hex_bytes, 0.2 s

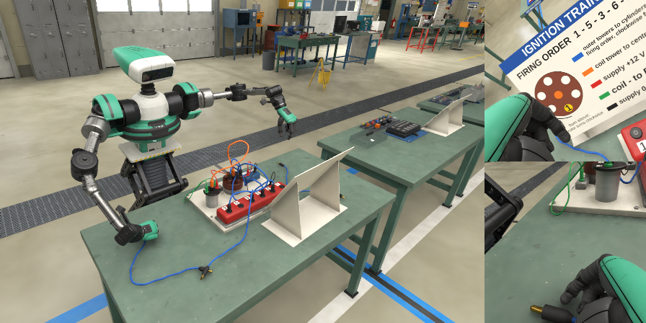R -384 903 994, -40 77 50, 78 0 62, 16, tips 16 25 125, 15 69 126, 7 43 74, -10 40 66, -22 39 59. L 233 606 1372, -1 100 -1, -73 0 68, 16, tips 15 -25 124, 15 -68 125, 7 -44 74, -10 -41 66, -21 -39 60. Base. Camera 917, 2 48 88, 100 -4 0

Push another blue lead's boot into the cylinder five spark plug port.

8027F67FD800800800CF07F08057FB7F4805808800800800800800800800800800800800800800800800D57800800800800800800800800800800800800800800800800800800
